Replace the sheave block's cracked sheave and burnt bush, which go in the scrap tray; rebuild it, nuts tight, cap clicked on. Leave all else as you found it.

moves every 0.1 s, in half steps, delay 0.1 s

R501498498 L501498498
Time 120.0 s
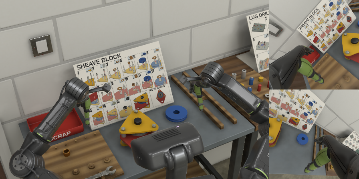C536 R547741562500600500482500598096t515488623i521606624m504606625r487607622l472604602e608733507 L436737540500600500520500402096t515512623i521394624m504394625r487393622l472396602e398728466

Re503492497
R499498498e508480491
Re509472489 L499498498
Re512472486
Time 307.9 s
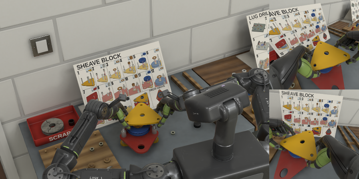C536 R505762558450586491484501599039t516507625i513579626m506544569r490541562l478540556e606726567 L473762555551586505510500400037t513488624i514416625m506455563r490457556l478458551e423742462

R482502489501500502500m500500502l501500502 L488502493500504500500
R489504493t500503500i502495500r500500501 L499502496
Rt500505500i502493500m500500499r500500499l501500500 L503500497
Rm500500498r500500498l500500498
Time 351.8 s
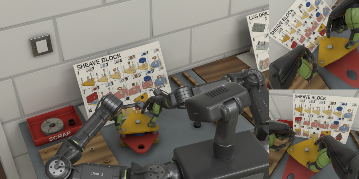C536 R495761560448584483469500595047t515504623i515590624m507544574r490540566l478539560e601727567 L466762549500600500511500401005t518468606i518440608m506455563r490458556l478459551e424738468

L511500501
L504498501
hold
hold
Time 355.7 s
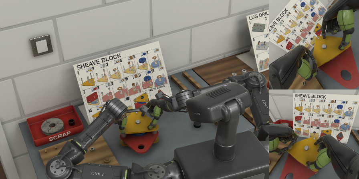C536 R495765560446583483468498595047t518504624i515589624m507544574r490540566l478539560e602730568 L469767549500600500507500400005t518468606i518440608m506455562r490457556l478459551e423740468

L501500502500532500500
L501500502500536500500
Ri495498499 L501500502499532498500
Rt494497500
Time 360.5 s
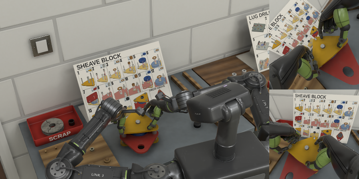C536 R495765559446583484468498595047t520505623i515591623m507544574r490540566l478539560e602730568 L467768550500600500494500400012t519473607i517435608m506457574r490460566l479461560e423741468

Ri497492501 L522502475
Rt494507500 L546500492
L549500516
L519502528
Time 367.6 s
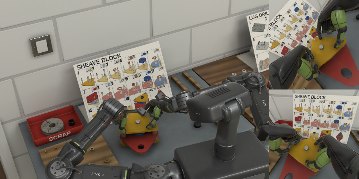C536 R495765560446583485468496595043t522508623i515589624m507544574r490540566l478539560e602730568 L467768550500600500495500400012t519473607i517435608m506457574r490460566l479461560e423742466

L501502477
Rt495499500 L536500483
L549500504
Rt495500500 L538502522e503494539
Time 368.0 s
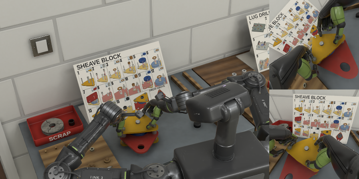C536 R495765560446583486469496595044t521507623i515588624m507544574r490540566l478539560e602730568 L469769546500600501495501400012t517471606i517431609m506457574r490460566l479461560e423742464

Ri497494500 L499500532
L463500524
L450500501
Rt494499500i496494500 L458502486
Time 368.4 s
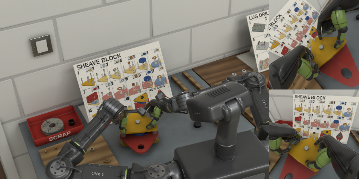C536 R495765560446583486469496595043t522508623i515589624m507544574r490540566l478539560e601730568 L467769550500600500495500400012t519473607i517435608m506457574r490460566l479461560e423741466

L501502475
R501538496 L536500483
L549498504
L540502521
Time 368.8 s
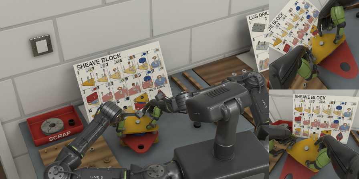C536 R495765560446583486469496595044t521507623i515588624m507544574r490540566l478539560e602729568 L469769547500600500495500400012t517471606i517432609m506457574r490460566l479461560e423741464

L499502532
Ri496495500 L463500524
L450500501
Rt495499501 L458500486
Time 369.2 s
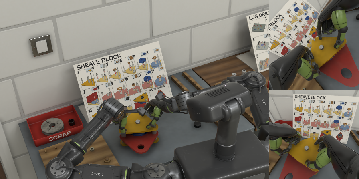C536 R495765560446583486469496595043t522508623i515589624m507544574r490540566l478539560e601730568 L469769550500600500494500400013t521473607i517435608m506457574r490460566l479461560e423742469

L501502477
L536500483
Ri496495501 L549500504
Rt495499500 L540502515
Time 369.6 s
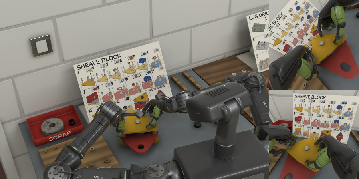C536 R495765560446583485469496595044t521507624i515589624m507544574r490540566l478539560e602729568 L471769547500600500495500400011t517471606i517433608m506457574r490460566l479461560e423742466

L498500513
R501540498t494498500 L471500509
L476500505
Rt494497500
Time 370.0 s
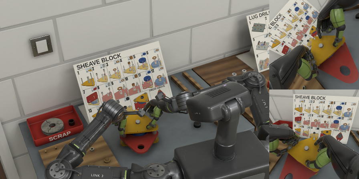C536 R495765560446583486469496595043t522507624i515588624m507544574r490540566l478539560e602730568 L469769548500600500495500400010t517471606i517435608m506457574r490460566l479461560e423742467

hold
Ri496496500 L501500502
L501500502
Rt494497500
Ri497497499
hold
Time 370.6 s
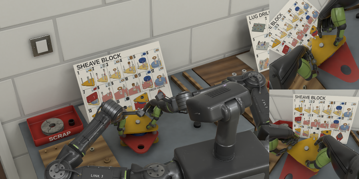C536 R495765560446583486469496595044t522507624i515588624m507544574r490540566l478539560e602730568 L469769548500600500495500400010t517471606i517435608m506457574r490460566l479461560e423742466

Ri496498500
hold
hold
L499500504
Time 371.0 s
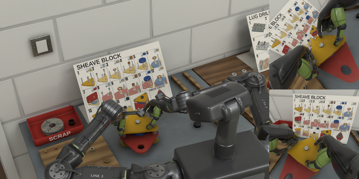C536 R495765560446583485469496595044t522507624i515588624m507544574r490540566l478539560e602730568 L469769548500600500495500400010t517471606i517435608m506457574r490460566l479461560e423742466

Rt494496500
Rt493496500
Ri495498500
Ri495499500 Lt500501500i500499500
hold
Rt493495500 L501500504500502500500
L503500503500522500500
L501500504500544500500
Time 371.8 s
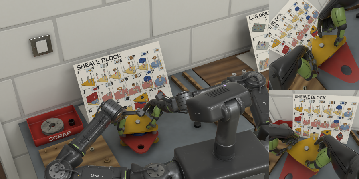C536 R495765560446583486469496595044t522507624i515588624m507544574r490540566l478539560e602730568 L469769549500600500492500400012t517472606i517434608m506457574r490460566l479461560e423742466

Ri495500500e492514500 L499500504500556500500e499498490
L501500504499556498500
L501498504499536498500
Rt493494500 L501500504500514500500
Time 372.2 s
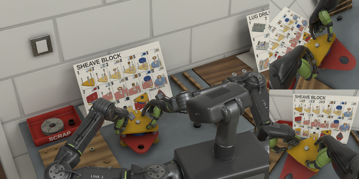C536 R495765560446583485469496595044t522507624i515589624m507544574r490540566l478539560e602730568 L469769549500600500459500409012t517472606i517434608m506457574r490460566l479461560e423742465

hold
hold
Rt493493499 L499500502500500500500t500496500i500505500
Ri495501500 L498500501500502500500t501495500
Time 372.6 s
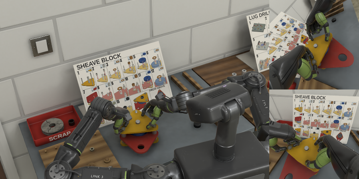C536 R495765560446583485469496595044t522507624i515589624m507544574r490540566l478539560e602730568 L469769549500600500453500412012t517472606i517434608m506457574r490460566l479461560e423742466

Li501505500
Rt492494500 L501500502500504500500i500505500
R501538498 L499500504500518500500t500499500i500500499
Rt492494500 L499502504500530500500t499502500i500501499
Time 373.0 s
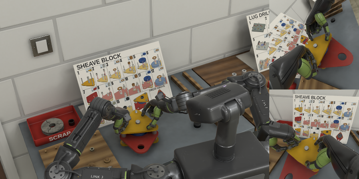C536 R495765560446583486469496595046t521505623i515589624m507544574r490540566l478539560e602730568 L469769549500600500450500413005t518468606i518438609m506457574r490460566l479461560e423742465

Rt492493500 L499502504499536498500t500495497i502508495m500500499r500500499l500500499
L501500504500538500500t501487493i503516492m500500497r500500497l500500497
L501500504500538500500t502481489i504520487
Rt493493499i495502500 L501500504500538500500m500500497r500500497
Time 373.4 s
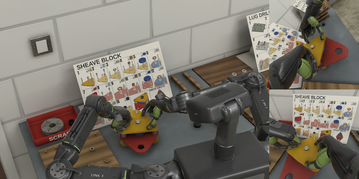C536 R495765560446583486469496595047t521504624i515588624m507544574r490540566l478539560e602730568 L469769549500600501429500430005t518468606i518439608m506457572r490460564l479461558e423744468

L501500504500538500500t502480489i505521487m500500497r500500497l501499498
L501500504498538501500m500500497l501499498
Rt493496500 L501500504498538501500m500500497r500500497l501499498
Rt492497500 L501502502500540500500t501480488i505521486m500500497r500499497l500500498
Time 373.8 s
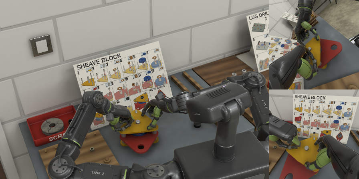C536 R495765560446583486469496595049t521502623i515589624m507544574r490540566l478539560e602730568 L469769549500600500412500452004t519467607i518439609m506457568r490460561l479460555e424745474

Rt493498500 L501502502500540500500
Rt490499500 L501502502500538500500m500500497r500499497l500500498e507494531
L502502501500538500500
L502502501500536500500
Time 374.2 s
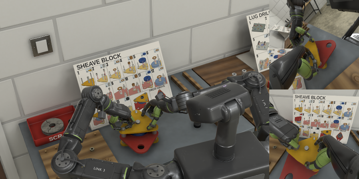C536 R495765560446583486469496595049t521502624i515589624m507544574r490540566l478539560e602730568 L470769550500600501402501478004t519467607i518439609m506457565r490459558l478460553e426745480

Rt489499499 L501502502498528501500i505521485m500499499r500499499l500499499
L501502502498520501500
Rt490500499 L500502500500516500500
L500502500500514500500m500499499r499498499l500499499
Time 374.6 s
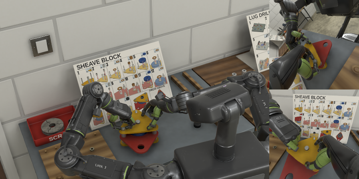C536 R495765560445583486469496595049t521502623i515589624m507544574r490540566l478539560e601730568 L470769550501600500400501497005t521468607i518439609m506456563r490458556l478459552e428745486

Ri496502499 L500502500499512502500
Rt490501500 L499502498499512502500
Rt490502500 L499502498500508500500
Ri496501500
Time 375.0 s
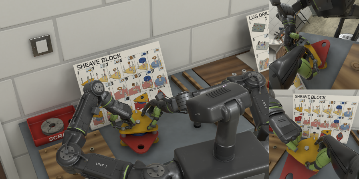C536 R495765560446583485469497595049t521502623i515590623m507544574r490540566l478539560e601730568 L470769550501600500400500506005t520468607i518439609m506455563r489457556l478458551e429745489

Rt490502500
Rt490502500
Lt498480488i505522485
Rt490502500
Ri496500501
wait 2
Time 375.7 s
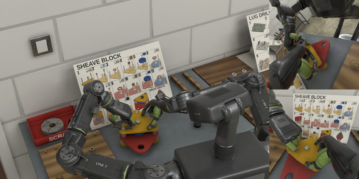C536 R495765560446583485469497595049t521503624i515590624m507544574r490540566l478539560e601730568 L470769550501600500400501506005t518467607i518439609m506455563r489457556l478458551e429745489

Rt490503500 L499502496t500489494i503512493
L498502494t501500500i500501500
R501538498t491503500 Lt500502500i500498500
L498502494t501505501i499496500
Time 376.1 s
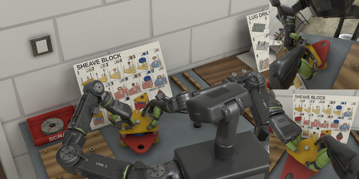C536 R495765560445583486469496595049t521503624i515589624m507544574r490540566l478539560e601729568 L470769550501600500400501506005t518468607i519439609m506455563r489457556l478458551e429745488

Rt491503500 Lt500505500i499495499
L499500502500494500500t500504500
Ri497498499 L499500504500466500500t500500499m500501502r500501502l500501501
L499500502498436501500t500499500m500501506r500502504l500501502
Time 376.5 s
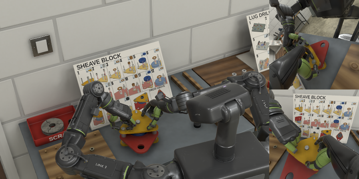C536 R495765559446583485469496595048t520504624i515591624m507544574r490540566l478539560e601729568 L470769549500600500400500502014t518473607i517434608m506455563r489457556l478458551e428745485

L496500501498422501500t499499500m500502507r501503505l501502505
Rt491502500 L497500503500420500500m500501507r500501506l501501503
Ri497497500 L499500502502420499500m500500506r500500504l501502505e486488435
Ri497497501 L500500500500422500500r500500504
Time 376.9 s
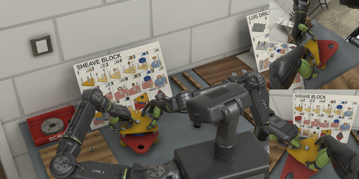C536 R495765559446583485469497595048t521504624i515591623m507544574r490540566l478539560e602729568 L469769549500600500415500448012t517472607i517433608m506457571r490459562l478460555e424744472

L498500501500422500500r500500502
L499500502500426500500m500500501r500500502l500500502
Ri496496501 L501500504500452500500
Rt491501500 L501500504
